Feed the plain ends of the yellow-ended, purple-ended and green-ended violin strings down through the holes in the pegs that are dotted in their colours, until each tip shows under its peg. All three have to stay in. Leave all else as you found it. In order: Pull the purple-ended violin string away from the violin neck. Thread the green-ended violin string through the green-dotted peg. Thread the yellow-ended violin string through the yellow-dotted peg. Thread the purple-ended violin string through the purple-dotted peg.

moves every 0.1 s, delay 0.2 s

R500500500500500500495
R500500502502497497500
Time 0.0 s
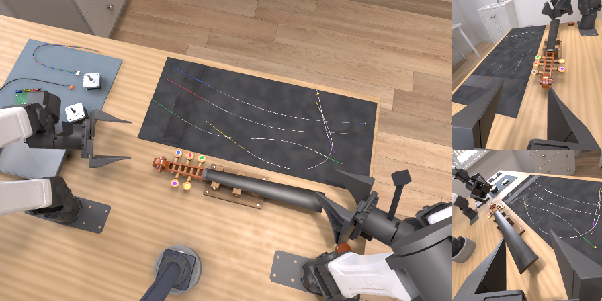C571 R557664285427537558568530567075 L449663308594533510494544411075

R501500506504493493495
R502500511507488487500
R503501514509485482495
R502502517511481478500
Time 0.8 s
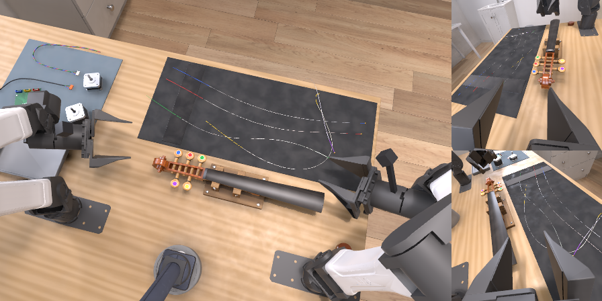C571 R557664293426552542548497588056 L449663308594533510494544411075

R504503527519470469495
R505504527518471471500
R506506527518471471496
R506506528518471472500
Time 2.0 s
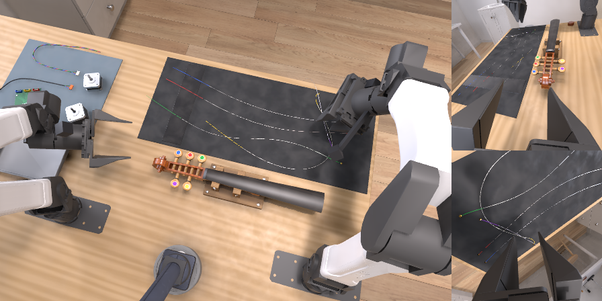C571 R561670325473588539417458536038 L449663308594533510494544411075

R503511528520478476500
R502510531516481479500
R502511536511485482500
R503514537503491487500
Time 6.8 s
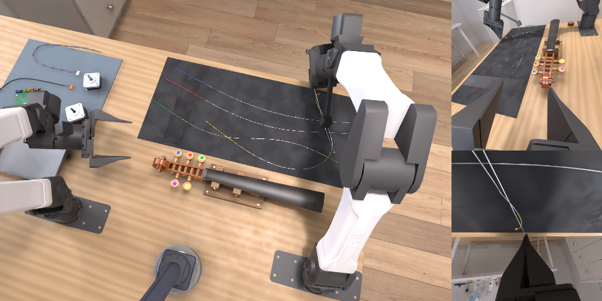C571 R561687359492585553400496491000 L449664308594533510494544411075

hold
hold
hold
hold
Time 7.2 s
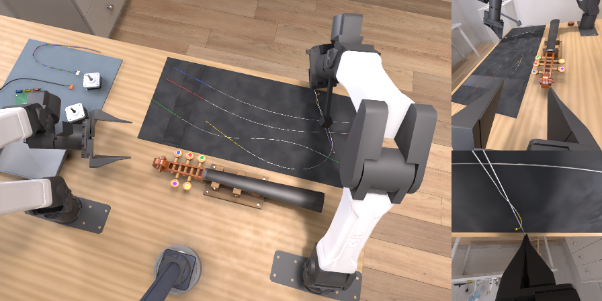C571 R561687359492585553400496491000 L449664308594533510494544411075

hold
hold
hold
hold
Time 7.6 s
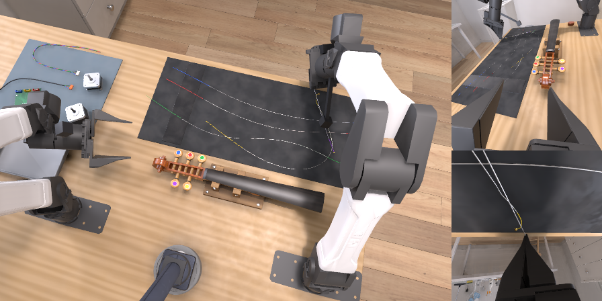C571 R561688359492585553400496491000 L449664308594533510494544411075

hold
hold
hold
hold
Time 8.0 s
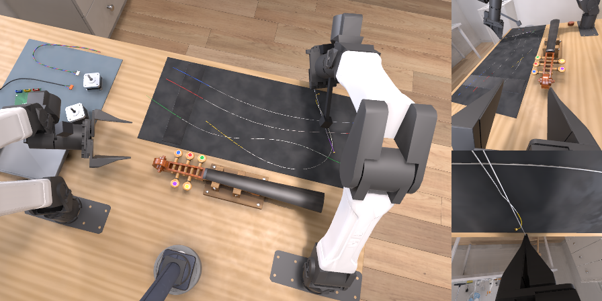C571 R561688359492585553400496491000 L449664308594533510494544411075

hold
hold
hold
hold
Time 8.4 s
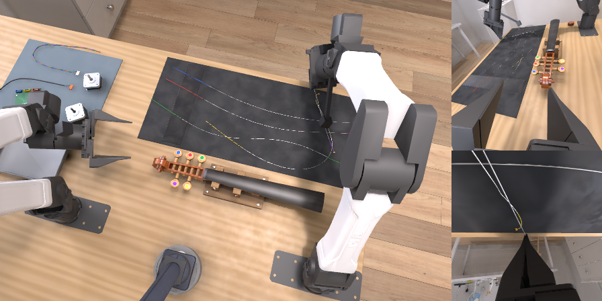C571 R561688359492585553400496491000 L449664308594533510494544411075

R502503494499500498500
R501489490501500499500
R500472484504500499500
R495455479507499500500
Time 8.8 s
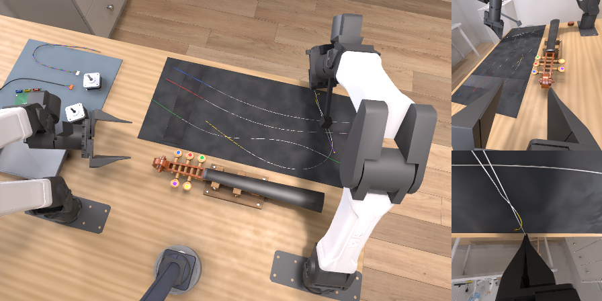C571 R561687359492584553400497491000 L449664308594533510494544411075

R493444479510497500500
R489443478511496501500
R484449474510494501500
R479455471509492502500
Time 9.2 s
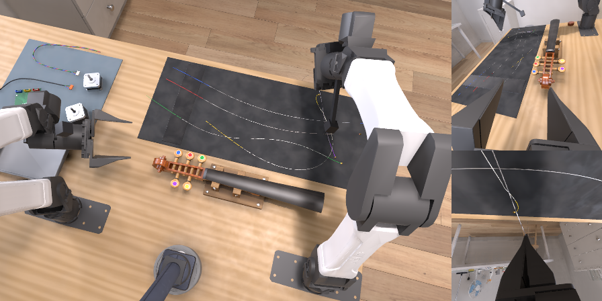C571 R560671352491579560401497489000 L449664308594533510494544411075

R476457470508491502500
R477457471509491502500
R476455473509490502500
R474455475509489503500
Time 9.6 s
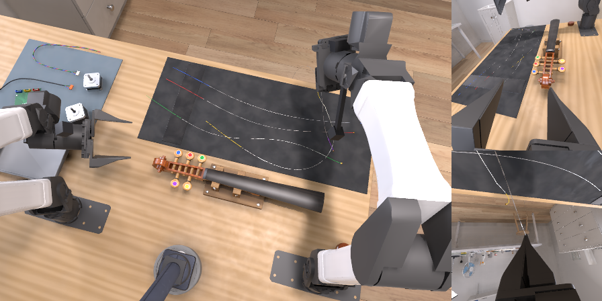C571 R553652343484570570402498480000 L449664308594533510494544411075

R469456479508488503500
R466453484509487503500
R463449489510487503500
R464447492510487504500
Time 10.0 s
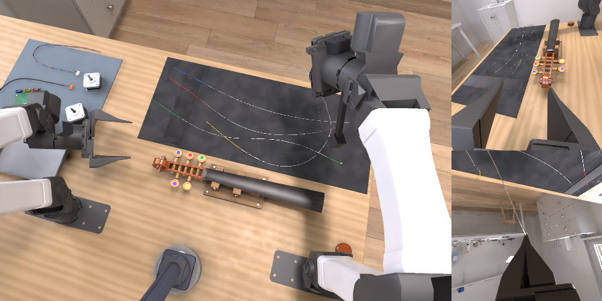C571 R543637335472561574406497467000 L449664308594533510494544411075

R462448493510486504500
R461450493510486504500
R458454494509485504500
R455459497507484503500
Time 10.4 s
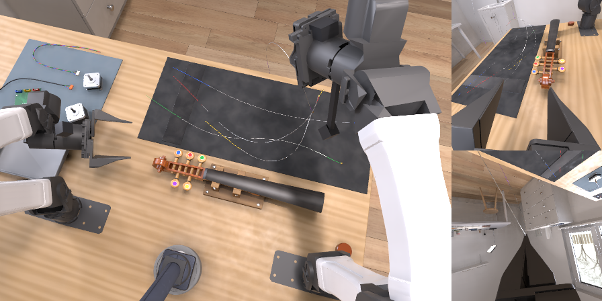C571 R529619333458551575412498452000 L449664308594533510494544411075

R451469502505484503500
R448480505503484502500
R447489508502485501500
R446492510502485501500
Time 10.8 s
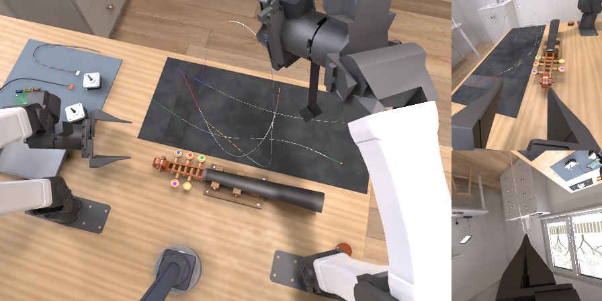C571 R512604333441541570423500436000 L449664308594533510494544411075

R447494510501485501500
R451494510502486501500
R457496509502487501500
R463498508501489501500
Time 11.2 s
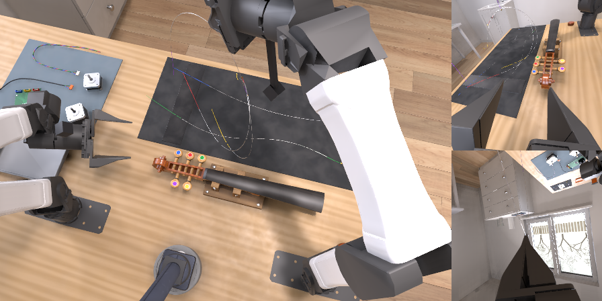C571 R493602337429539559436500423000 L449664308594533510494544411075

R471499506500491500500
R477501504500493500500
R485502502
hold
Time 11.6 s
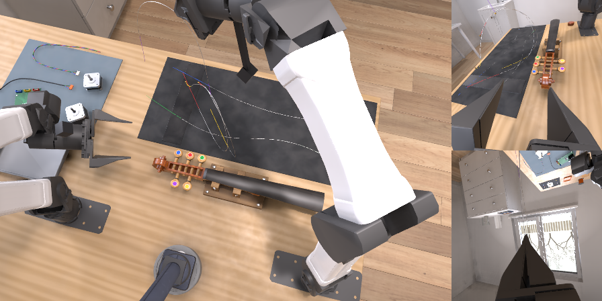C571 R480600341422536551446502416000 L449664308594533510494544411075

hold
hold
hold
hold
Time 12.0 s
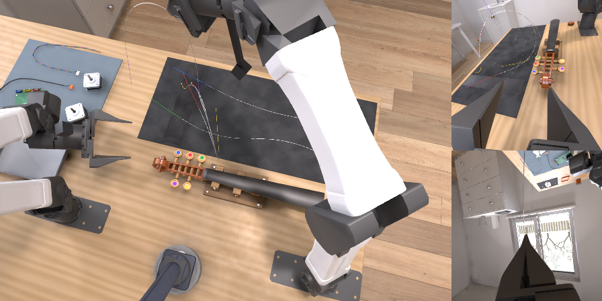C571 R478600341421536550447502415000 L449664308594533510494544411075

hold
hold
hold
hold
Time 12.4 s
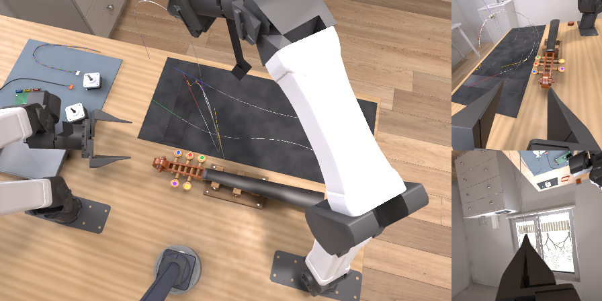C571 R478600341421536550447502415000 L449664308594533510494544411075

hold
hold
hold
hold
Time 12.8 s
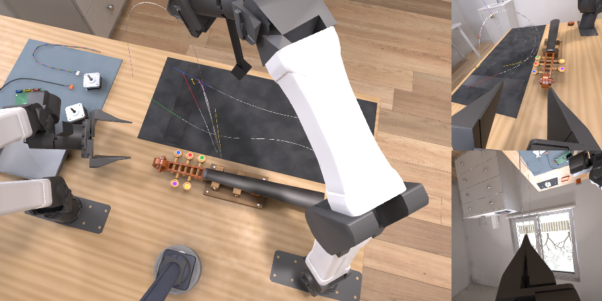C571 R478600341421536550447502415000 L449664308594533510494544411075

hold
hold
hold
hold
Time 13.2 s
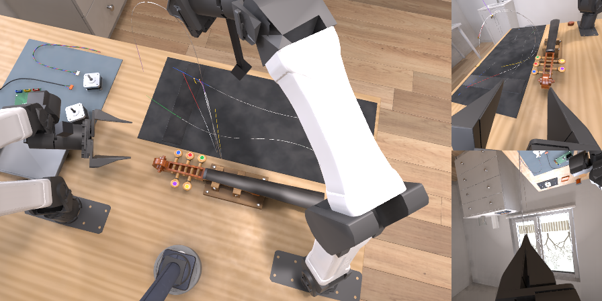C571 R478600341421536550447502415000 L449664308594533510494544411075

hold
hold
hold
hold
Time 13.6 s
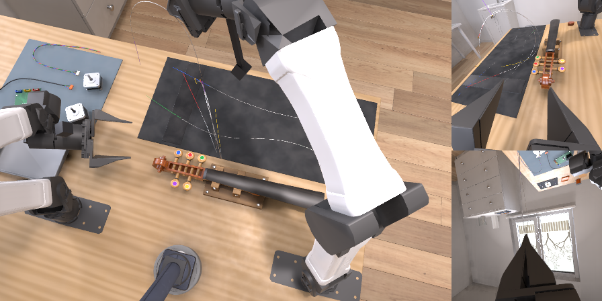C571 R478600341421536550447502415000 L449664308594533510494544411075

hold
hold
hold
hold
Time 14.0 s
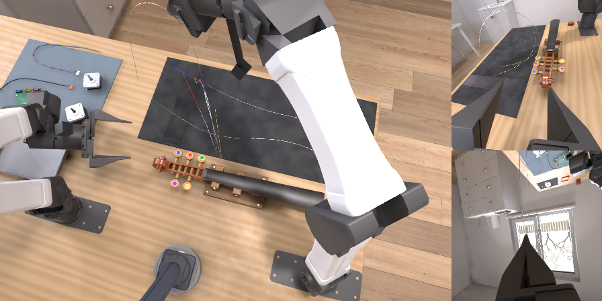C571 R478600341421536550447502415000 L449664308594533510494544411075

hold
hold
hold
hold
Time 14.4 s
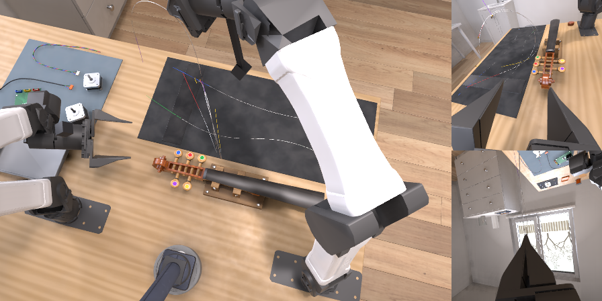C571 R478600341421536550447502415000 L449664308594533510494544411075

hold
hold
hold
hold
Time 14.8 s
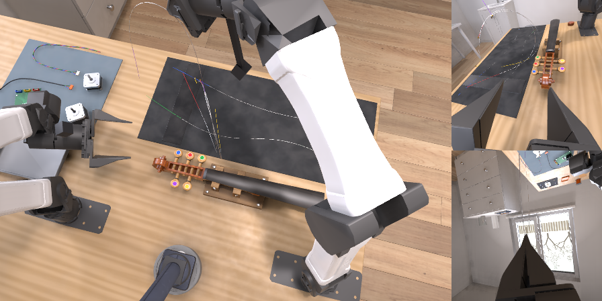C571 R478600341421536550447502415000 L449664308594533510494544411075

hold
hold
hold
hold
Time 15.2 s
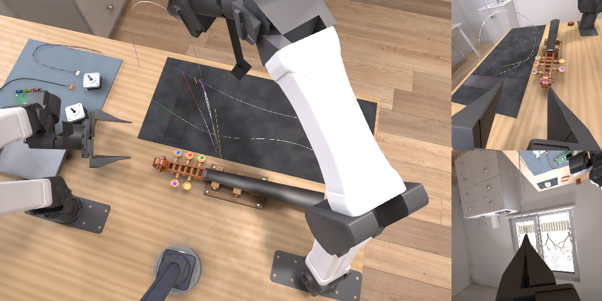C571 R478600341421536550447502415000 L449664308594533510494544411075

hold
hold
hold
hold
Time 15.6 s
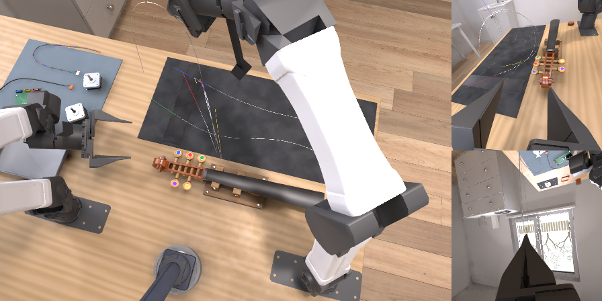C571 R478600341421536550447502415000 L449664308594533510494544411075

hold
hold
hold
hold
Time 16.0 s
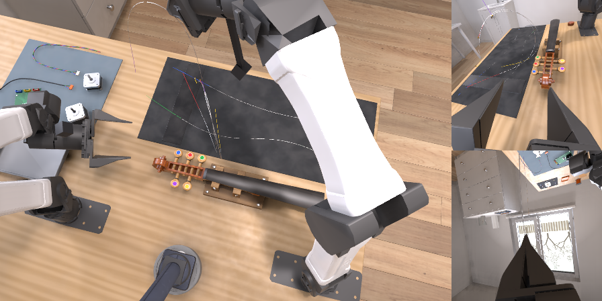C571 R478600341421536550447502415000 L449664308594533510494544411075

hold
hold
hold
hold
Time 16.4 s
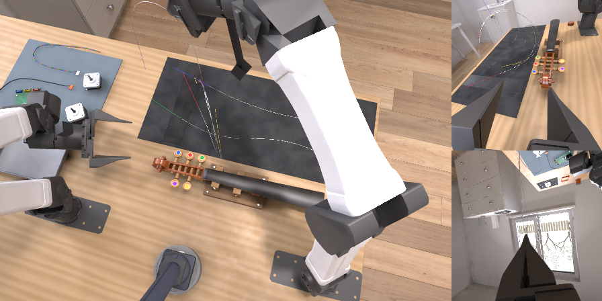C571 R478600341421536550447502415000 L449664308594533510494544411075

hold
hold
hold
R508507498498497497500
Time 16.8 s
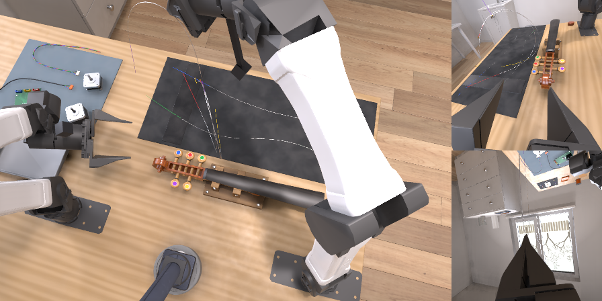C571 R478600341421536550447502415000 L449664308594533510494544411075

R521512496497496495500
R532518494496495493500
R541520493495496492500
R547520491495496492500
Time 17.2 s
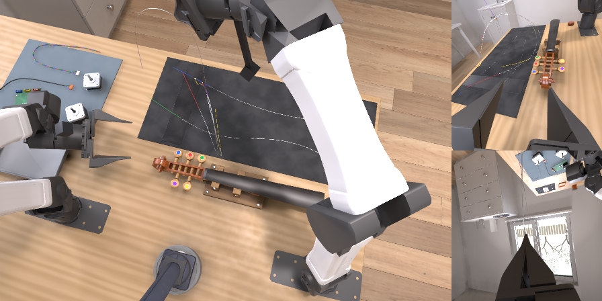C571 R483603341421540547450502414000 L449664308594533510494544411075

R548516489496496492500
R546514489496495492500
R543515489496495492500
R541516492497495492500
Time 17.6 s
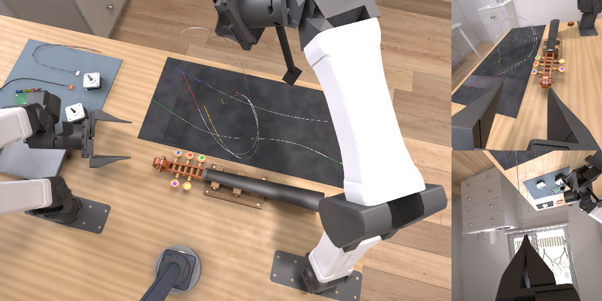C571 R500612339425553540454502411000 L449664308594533510494544411075

R540522496497495492500
R538528499497495492500
R536533500496496493500
R534539498495496493500
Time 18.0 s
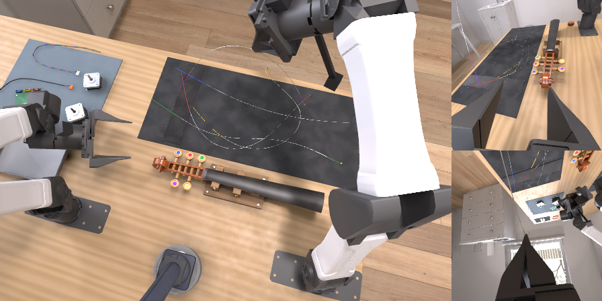C571 R517620336430563533460503409000 L449664308594533510494544411075

R533542497494496492500
R532543498494496492500
R533543498494496492500
R534543498494496491500
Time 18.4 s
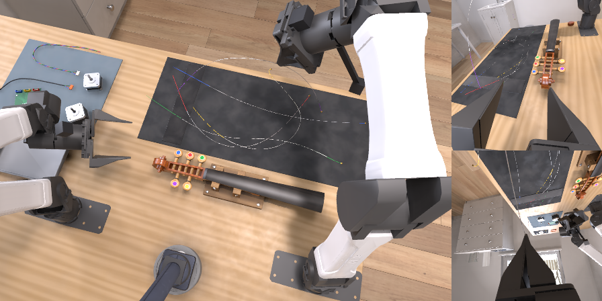C571 R529632337435571528465505406000 L449664308594533510494544411075

R533542498495496491500
R530538498495497492500
R527533499495498494500
R522526500496498495500
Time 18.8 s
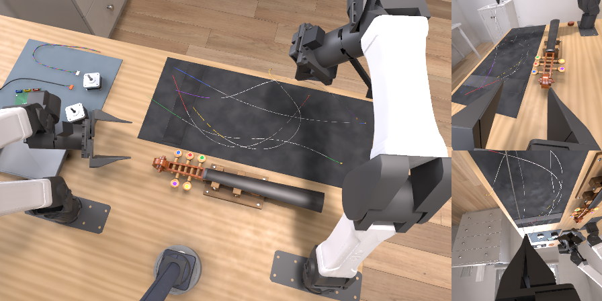C571 R541646336441578521471504404000 L449664308594533510494544411075

R517522499497498496500
R510516498
R506511499498500498500
hold
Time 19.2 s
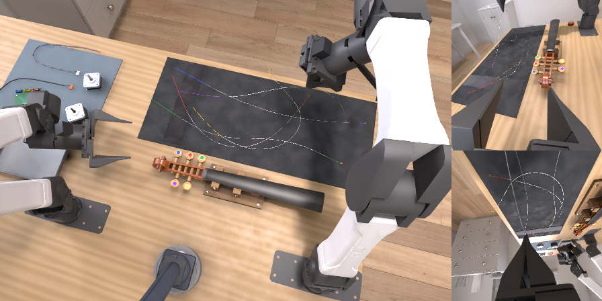C571 R548653336445582518474504404000 L449664308594533510494544411075

hold
hold
hold
hold
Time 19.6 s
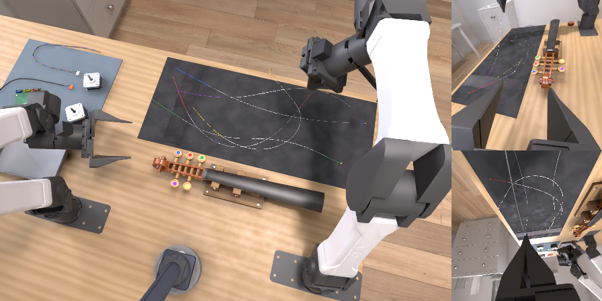C571 R549654336446582518474503404000 L449664308594533510494544411075

hold
hold
hold
hold
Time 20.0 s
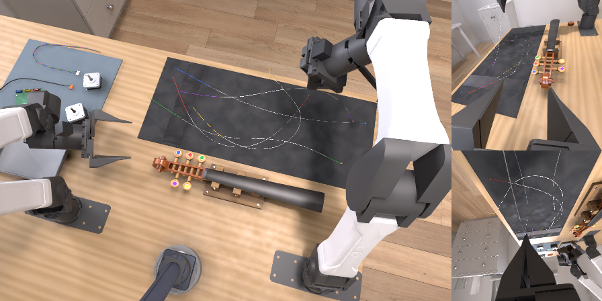C571 R549654336446582518474503404000 L449664308594533510494544411075

hold
hold
hold
hold
